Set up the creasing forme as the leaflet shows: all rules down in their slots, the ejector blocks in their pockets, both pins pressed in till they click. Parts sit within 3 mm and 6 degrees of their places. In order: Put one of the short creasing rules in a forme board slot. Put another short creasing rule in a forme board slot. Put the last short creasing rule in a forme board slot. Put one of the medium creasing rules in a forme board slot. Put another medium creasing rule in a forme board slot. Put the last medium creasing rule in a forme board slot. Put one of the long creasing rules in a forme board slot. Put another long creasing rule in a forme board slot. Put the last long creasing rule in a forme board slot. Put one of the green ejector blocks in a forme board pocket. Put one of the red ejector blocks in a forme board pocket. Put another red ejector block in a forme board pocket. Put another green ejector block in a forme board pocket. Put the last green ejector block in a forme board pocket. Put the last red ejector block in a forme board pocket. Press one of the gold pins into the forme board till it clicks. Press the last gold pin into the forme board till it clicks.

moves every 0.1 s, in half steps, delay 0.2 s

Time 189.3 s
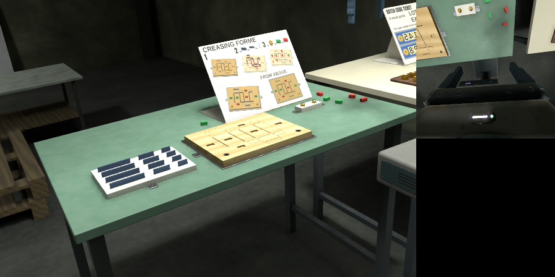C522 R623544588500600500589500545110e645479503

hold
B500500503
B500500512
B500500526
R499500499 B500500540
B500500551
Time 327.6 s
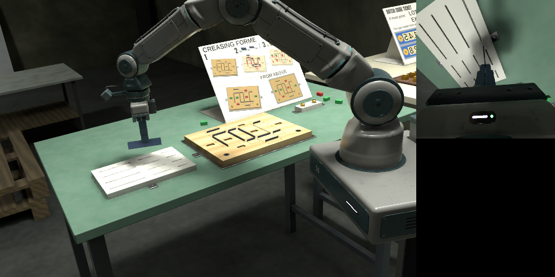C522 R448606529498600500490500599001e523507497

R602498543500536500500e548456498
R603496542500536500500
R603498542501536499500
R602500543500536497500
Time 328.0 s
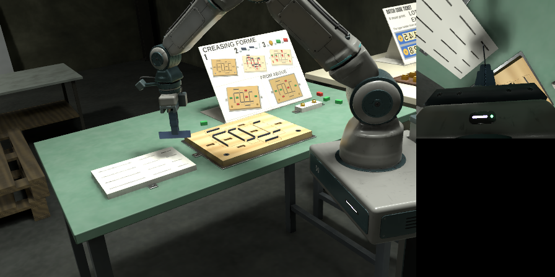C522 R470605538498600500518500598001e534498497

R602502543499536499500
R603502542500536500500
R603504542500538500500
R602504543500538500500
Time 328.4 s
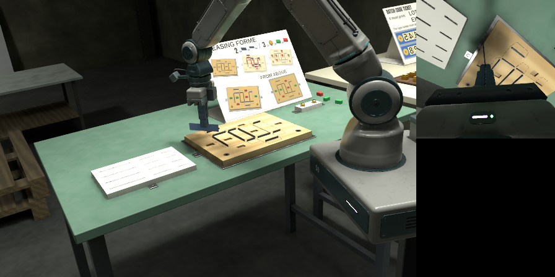C522 R492606547499600500543500590001e543492499

R602508543501536499500
R601510542500536497500
R598514539499536499500
R588518538500536500500
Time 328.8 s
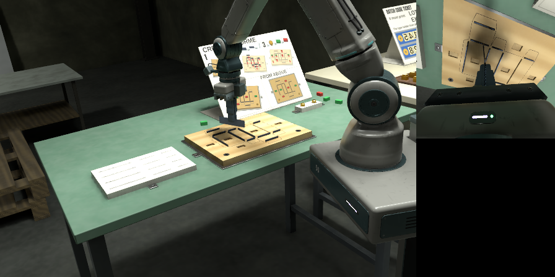C522 R515607556499600501566500575001e551488502

R567520527500536500500
R542522517501534499500
R520516508501522499500
R506508503
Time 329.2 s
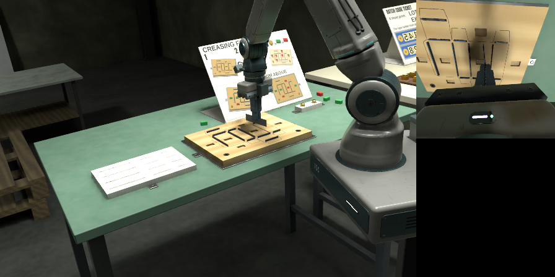C522 R531611563499600501584501555001e553489506

hold
hold
hold
hold
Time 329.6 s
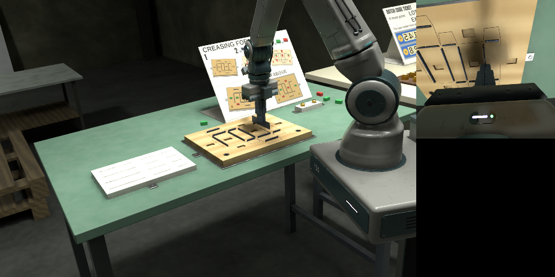C522 R533613563499600501587500549001e552489507

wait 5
R501502496
R503504494
R501508496
R501510499
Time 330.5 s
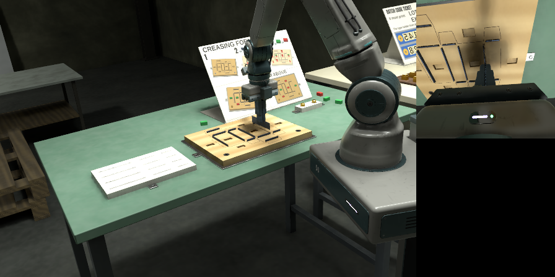C522 R533613562499600501587500549001e552489507

R501512501
R501514501
R500516500
R500518500
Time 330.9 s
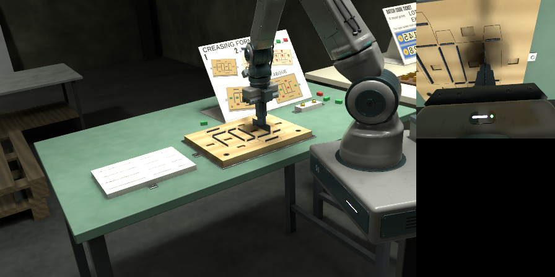C522 R533616563499600501587500549001e551490508

R500514500
R500508500500500500515
hold
hold
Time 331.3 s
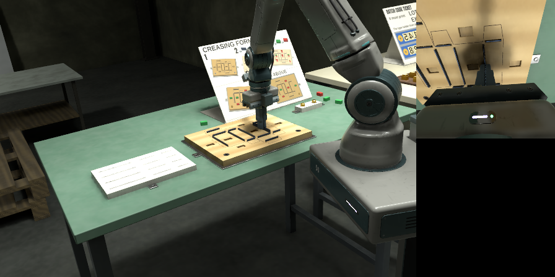C522 R533619563499600501587500549016e549491510

hold
hold
hold
R501486501500500500516
R507472504
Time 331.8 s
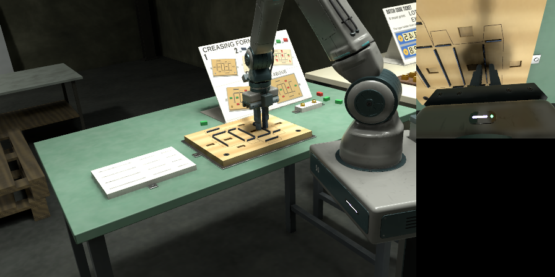C522 R533619563499600501587500549016e549491510

R526468519500496500500
R547472538500494500500
R567480554500494500500
R579484562500494500500
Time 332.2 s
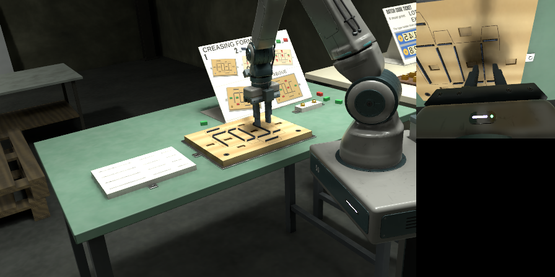C522 R537613565500600501586500551032e554489509

R584488565500492500500
R586492566500492500500
R584496565501494499500
R583496566501494499500
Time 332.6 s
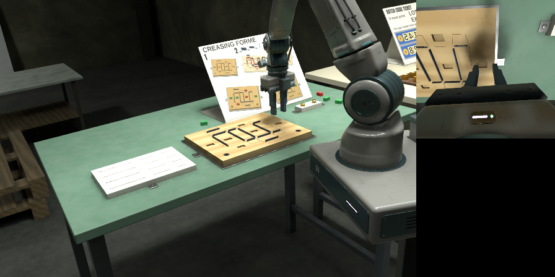C522 R554610578499600501583500555032e560490517

R586498566500492500500
R587500568500492500500
R586502566500494500500
R583502566500494500500
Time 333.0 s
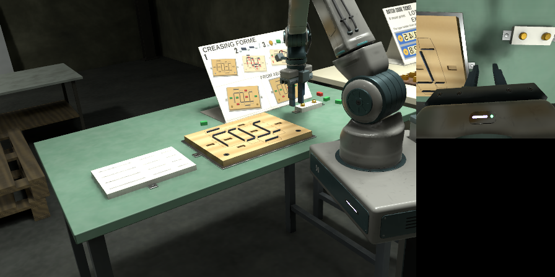C522 R572610592499600501580500560032e566493528

R583504566501494499500e525532556
R584508565501494499500e527534556
R584510565500492500500e535538557
R586512566501492501500
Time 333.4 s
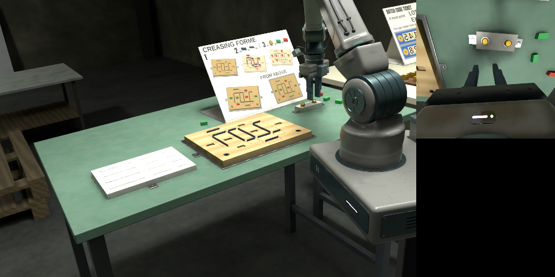C522 R590610606500600501577499563032e572500540

R581516562501494501500
R571520556501494499500
R552524541501494499500
R532524524500494500500
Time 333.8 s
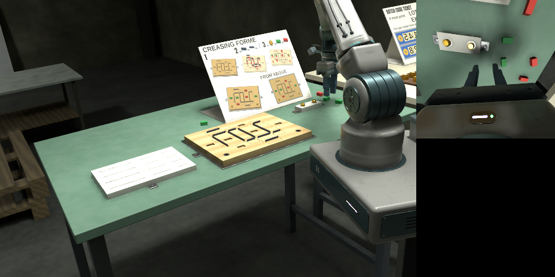C522 R608613620499600501574500567032e581509552

R516516512
hold
R500502500
R499502499
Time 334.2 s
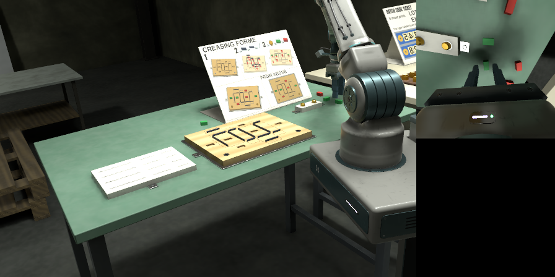C522 R614617625500600500572500570032e584513556

hold
hold
hold
hold
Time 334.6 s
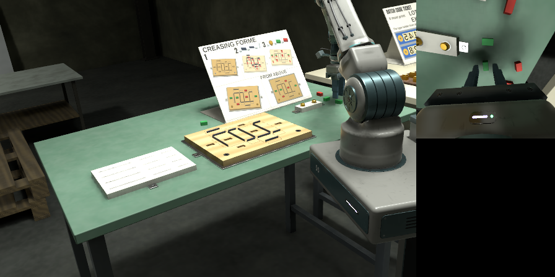C522 R614618625500600501572500570032e584513556

hold
R503506497501498499500
R504514496
R504520496
R501520499
R500514500
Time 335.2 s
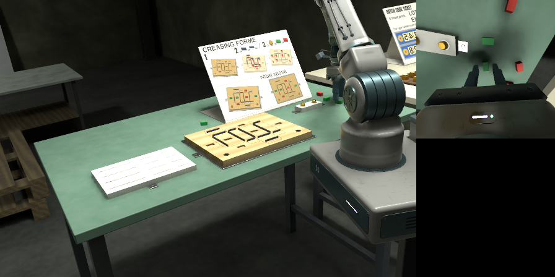C522 R615620624500600501571499570032e584514556

R499506499
hold
R500500500
R500500500500500500477
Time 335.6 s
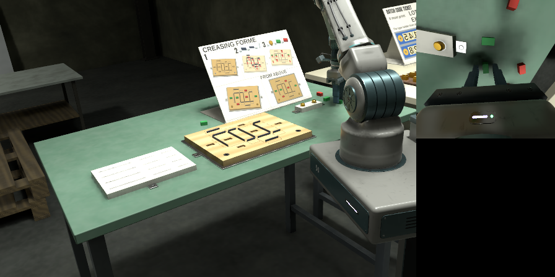C522 R615622624500600501571499570032e584514557

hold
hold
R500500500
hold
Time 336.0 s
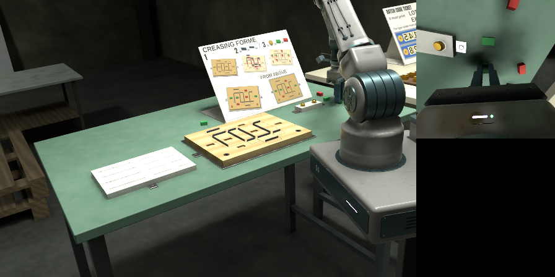C522 R615622624500600501571499570013e584514557

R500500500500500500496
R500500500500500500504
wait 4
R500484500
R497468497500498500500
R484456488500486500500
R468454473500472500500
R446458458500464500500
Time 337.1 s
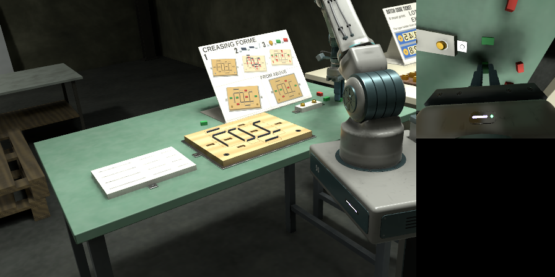C522 R614618624500600501570499571013e584511554

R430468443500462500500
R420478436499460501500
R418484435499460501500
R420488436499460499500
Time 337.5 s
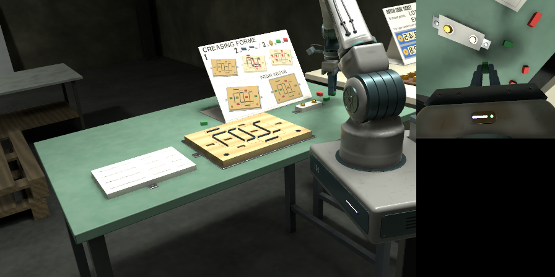C522 R602610614500600502549498587013e580500543

R418492435499462499500
R417494434500462500500
R418496435499460501500
R418500435499460501500
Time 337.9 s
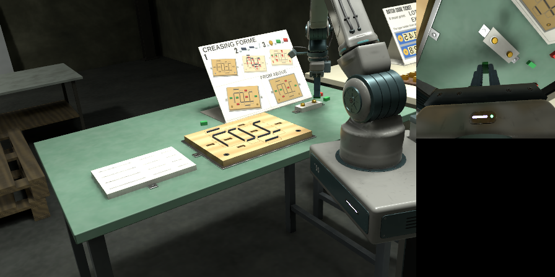C522 R584608600500600501522499598013e575492531

R418504435500460500500
R418506435500460500500
R418508435500462500500
R423512439499462499500
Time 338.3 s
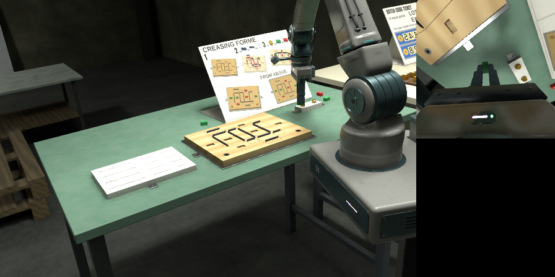C522 R567608586499600501492499600013e572488522

R430516443500460500500
R449522458499460501500
R468522476499464501500
R487516491500478500500
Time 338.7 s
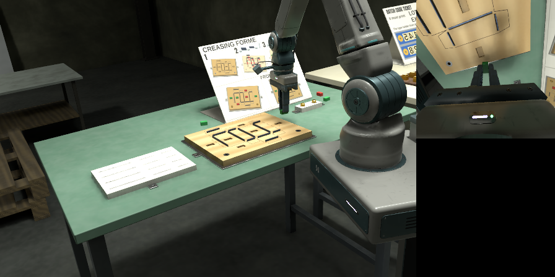C522 R551611574500600501463499593013e569487518

R497508497500492500500
hold
hold
hold
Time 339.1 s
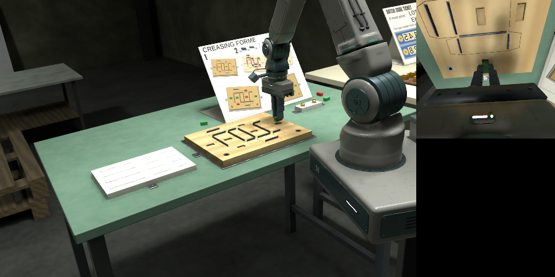C522 R548614572499600501451499587013e568488519

R500500500
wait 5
R500508500
R500514500
R500516500
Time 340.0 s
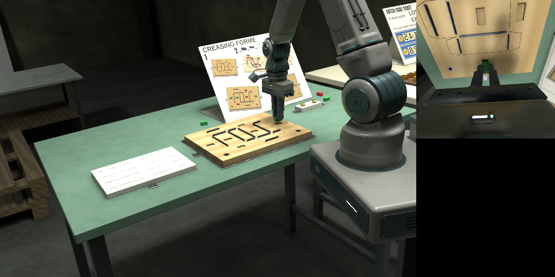C522 R548614572499600501451499587013e568488520

R501514499
R500510497501500499500
R500506500
hold
